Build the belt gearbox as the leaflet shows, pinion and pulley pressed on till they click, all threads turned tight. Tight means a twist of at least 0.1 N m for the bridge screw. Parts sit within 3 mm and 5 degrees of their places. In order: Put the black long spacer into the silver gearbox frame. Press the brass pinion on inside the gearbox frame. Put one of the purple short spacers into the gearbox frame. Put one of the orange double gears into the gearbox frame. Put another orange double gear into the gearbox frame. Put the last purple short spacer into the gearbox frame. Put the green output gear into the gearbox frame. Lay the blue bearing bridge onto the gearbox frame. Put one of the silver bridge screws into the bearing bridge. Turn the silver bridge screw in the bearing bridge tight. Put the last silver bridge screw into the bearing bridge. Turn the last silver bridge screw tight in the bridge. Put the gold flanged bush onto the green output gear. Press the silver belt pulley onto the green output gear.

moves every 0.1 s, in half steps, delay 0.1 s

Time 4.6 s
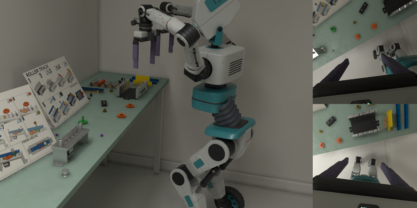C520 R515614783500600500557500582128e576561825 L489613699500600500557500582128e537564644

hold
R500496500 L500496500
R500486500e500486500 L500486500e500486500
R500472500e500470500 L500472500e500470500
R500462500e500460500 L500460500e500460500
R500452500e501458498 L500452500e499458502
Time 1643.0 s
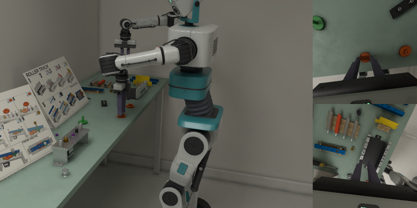C520 R455642802500600500600500494020e528568822 L460682703500600500523500597040e454597630

hold
hold
L500500500500500500460
hold
hold
hold
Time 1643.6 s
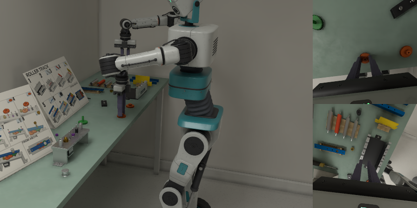C520 R455642802500600500600500494020e527568822 L460683703500600500523500597021e454598630

hold
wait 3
L501484498
L500466489500502500500
L496456455500510500500
L494452422500516500500
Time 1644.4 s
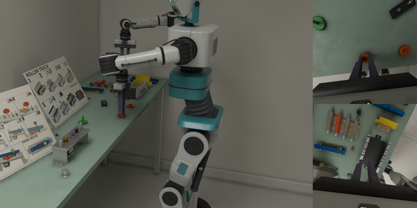C520 R455642802500600500600500494020e527568822 L460679702500600500523500597020e454596628

L492454409498518499500e517460406
L492456405498522499500e526460409
L492456405498524499500
L492456405498524499500
L490458404498526499500
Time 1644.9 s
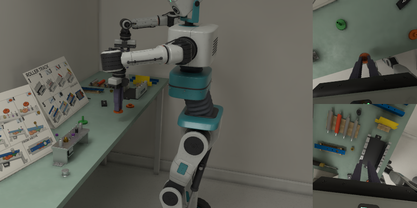C520 R455642802500600500600500494020e527568822 L458666678499600501542499591020e461587603

L486460404498526499500
L481464405498526499500
L477466403498528499500
L469468402498530499500
L464472405498530499500
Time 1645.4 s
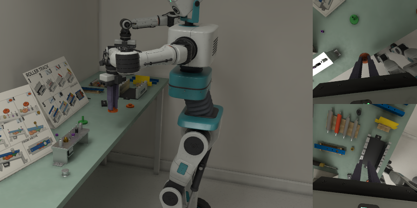C520 R455642802500600500600500494020e528568822 L454655651500600501563499577020e479582579

L459476407498528499500
L454480409497528501500
L448486411497528501500
L444490412497528501500
L441494415497526501500
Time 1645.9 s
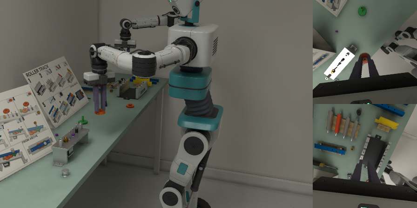C520 R455642802500600500600500494020e528568822 L442649625500600501582499557020e493581570

L436496415499524502500
L434498416499524502500
L436502417497522501500
Re500502500 L440508423497520501500e480494512
L448516435499516502500
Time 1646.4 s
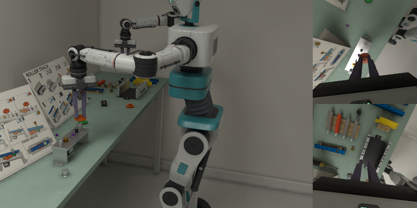C520 R455642802500600500600500494020e528568822 L425648601501600501593499537020e493582570

L466520461499510504500
L486526486
L496516499497502501500
hold
hold
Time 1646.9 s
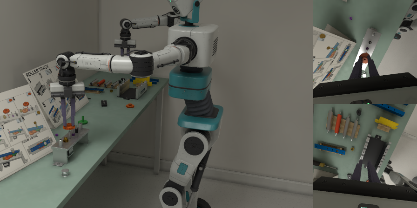C520 R455642802500600500600500494020e528568822 L418653591500600500596500529020e490582572

hold
hold
L500502500
hold
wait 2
L500506500
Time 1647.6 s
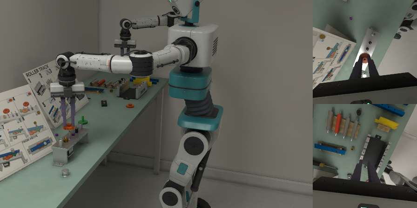C520 R455642802500600500600500494020e527568822 L418653591500600500596500528020e490582572

L502514501
L502518501
L500514500
hold
hold
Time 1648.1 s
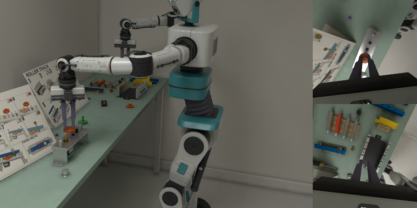C520 R455642802500600500600500494020e527568822 L418656591500600500596500528020e490582572

L500500500
hold
L500502500
L500514500
L500526500
L500528500
L500522500
L500512500
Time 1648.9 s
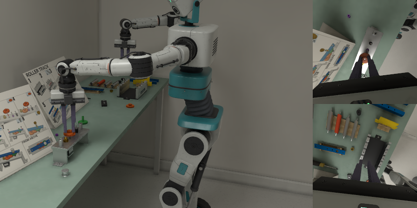C520 R455642802500600500600500494020e527568822 L418661592500600500596500528020e489583572

hold
hold
L500504500
L500508500
L500508500
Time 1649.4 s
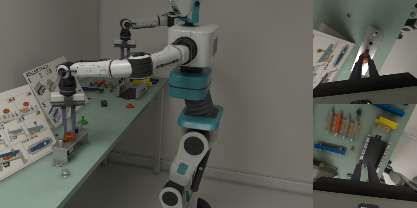C520 R455642802500600500600500494020e527568822 L418663592500600500596500528020e489584572

hold
hold
hold
L500504500
L500508500
L500508500
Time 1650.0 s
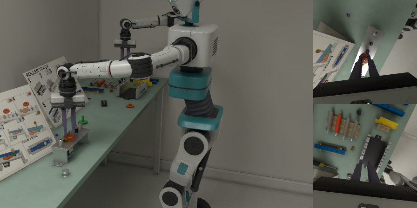C520 R455642802500600500600500494020e527568822 L418664592500600500596500528020e489584572

hold
hold
L500500500500500500510
L500500500500500500506
hold
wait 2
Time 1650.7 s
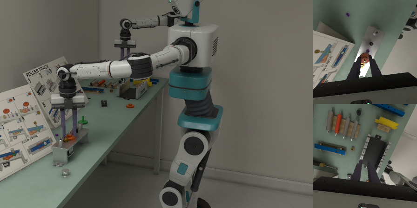C520 R455642802500600500600500494020e527568822 L418665592500600500596500528030e489584572

hold
hold
hold
L500482500
L501462503500500500514
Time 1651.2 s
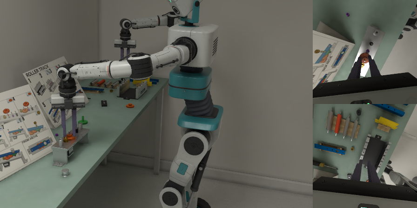C520 R455642802500600500600500494020e527568822 L418665592500600500596500528026e489584572

L502448518
L505442538
L508456568500498500500
Re498500499 L510476592500496500500e477488515
L510488601501496498500
